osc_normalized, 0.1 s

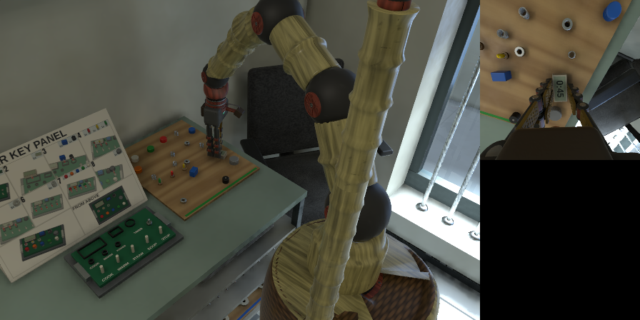R 646 -191 39, 0 1 -100, 42 -91 -1, 29. Base. Camera -213 612 946, 53 -57 -63, -72 -70 2

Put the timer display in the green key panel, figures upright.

[0.000, 0.002, 0.024, 0.000, 0.000, 0.000, 0.62, 0.000, 0.000, 0.000]
